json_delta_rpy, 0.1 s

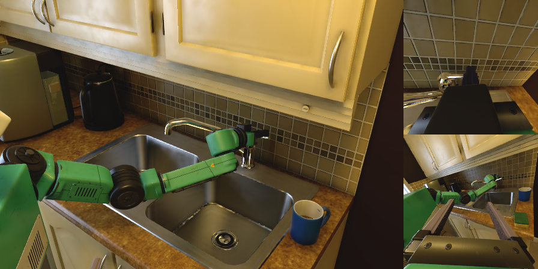R 321 -118 467, 12 99 -7, 92 -14 -38, 80. L 721 510 334, 77 59 -24, 63 -75 20, 0. Camera 385 -468 886, 11 87 -48, 99 -13 0

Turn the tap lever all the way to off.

{"right": {"position": {"x": 0.0, "y": 0.1, "z": 0.0}}, "left": {"position": {"x": -0.5, "y": -9.6, "z": 6.2}, "rotation": {"roll": 1.0, "pitch": -0.6, "yaw": -2.5}, "grip": 0.39}}
